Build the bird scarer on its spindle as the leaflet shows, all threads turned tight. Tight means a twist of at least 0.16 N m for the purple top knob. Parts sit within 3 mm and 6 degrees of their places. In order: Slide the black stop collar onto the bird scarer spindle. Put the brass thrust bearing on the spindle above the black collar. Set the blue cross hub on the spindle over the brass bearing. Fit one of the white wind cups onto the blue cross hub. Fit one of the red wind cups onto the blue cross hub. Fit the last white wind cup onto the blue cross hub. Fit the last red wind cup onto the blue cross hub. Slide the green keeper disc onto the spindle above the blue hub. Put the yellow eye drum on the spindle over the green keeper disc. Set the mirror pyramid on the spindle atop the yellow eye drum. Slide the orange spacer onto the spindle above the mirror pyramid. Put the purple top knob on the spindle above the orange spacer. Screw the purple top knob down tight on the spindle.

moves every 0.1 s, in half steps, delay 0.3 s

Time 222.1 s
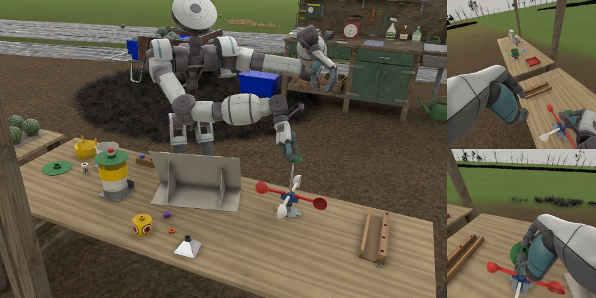C527 R579701622544587479459499409007t524538633i527575635m508556579e457670688 L611634671482593467412500547028t521467653i530418654m506417654e626648793

R500512500e497494498
hold
hold
hold
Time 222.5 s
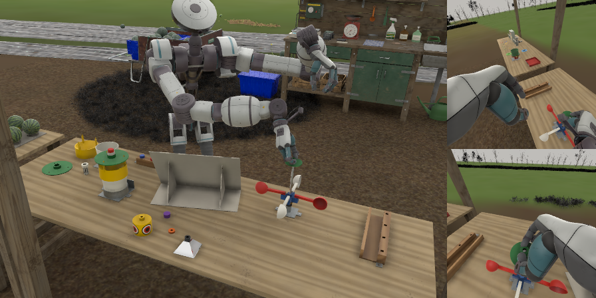C527 R579706622544587479459499409007t524538633i527575635m508556579e456669688 L611634671482593467412500547028t521467653i530418654m506417654e626648793

R500508500e499498497
R500520500e498494496
R500540500e496488495
R501556498e496484495
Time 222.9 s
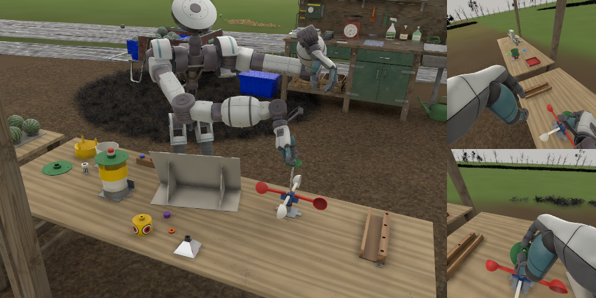C527 R579706622544587479459499409007t524538633i527575635m508556579e456669688 L611634671482593467412500547028t521467653i530418654m506417654e626648794

R498576499e500504500
R498586499e502528508
R501592498e505542515
R501590498e507542519
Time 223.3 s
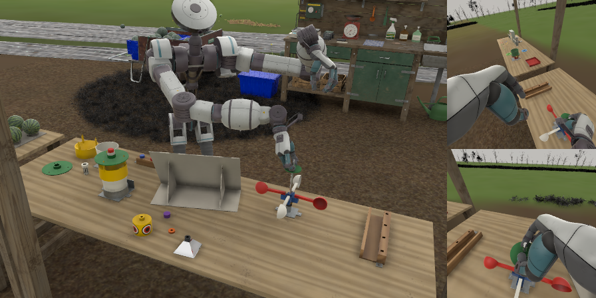C527 R579715622544587479459499409007t524538633i527575635m508556579e456666687 L611634671482593467412500547028t521467653i530418654m506417654e626648794

R498584499e507540519
R498570499e506532516
R498554499e506524513
R500538500
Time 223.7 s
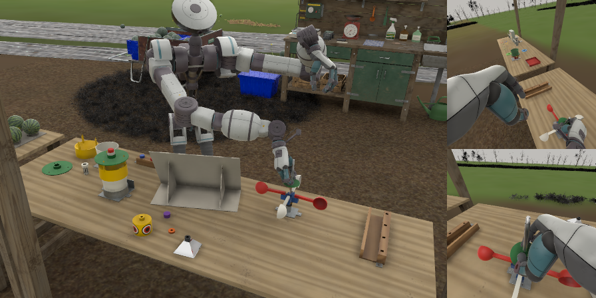C527 R579734622544587480459500409007t524537633i527575635m508556579e457674689 L611634671482593467412500547028t521467653i530418654m506417654e626648793

R501522498
R500518500t502507498
R500512500
hold
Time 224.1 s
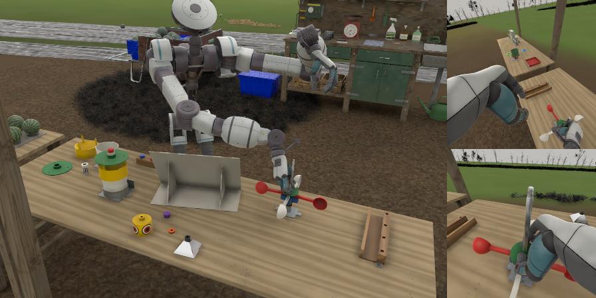C527 R579744622544587479459499409007t524537633i527574635m508556579e458679692 L611634671482593467412500547028t521467653i530418654m506417654e626648793

hold
Rt501505499i501495498
Rt500502499i500498499
Rt500499500i500501500
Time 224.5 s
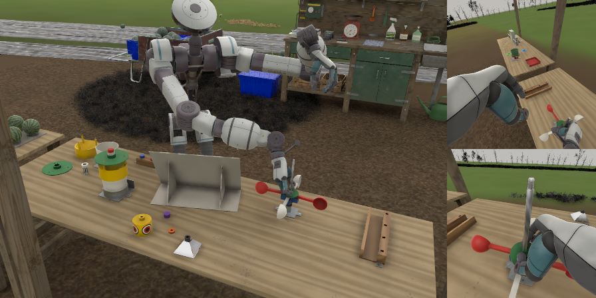C527 R579746622544587479459499409007t525537633i527574635m508556579e459680693 L611634671482593467412500547028t521467653i530418654m506417654e626648793

hold
Rt500499500i500501500
Rt500499500
Rt500497500i499503500
Rt500493500i499509499m500499504
Rt500491500i499511500m500500507
Rt499496500i499507500m500500507
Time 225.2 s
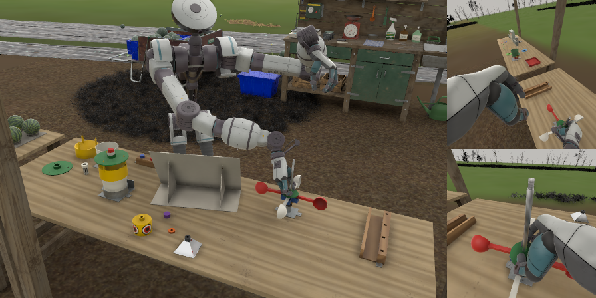C527 R579746622544587479459499409010t525535633i527577636m508556579e459680693 L611634671482593467412500547028t521467653i530418654m506417654e626648794

Rt499500500m500500508
Rm500500506
Rt500502500m500499505
R500498500t500501500m500499503
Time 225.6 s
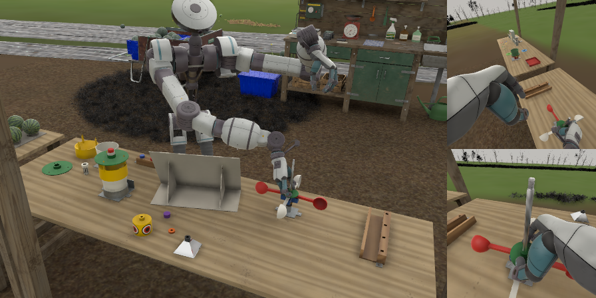C527 R579746622544587479459499409023t525528633i525587635m508555586e459680693 L611634671482593467412500547028t521467653i530418654m506417654e626648794

R498496499
R491492504m500500501
R480490509
R463484517
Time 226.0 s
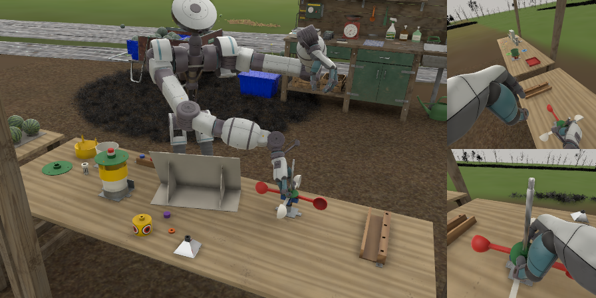C527 R579745622544587479459499409020t524530633i525587635m508554592e459680693 L611634671482593467412500547028t521467653i530418654m506417654e626648794

R447474521e432494469
R438454523e422484462
R436436519502498501500e422474462
R439418506e430462465
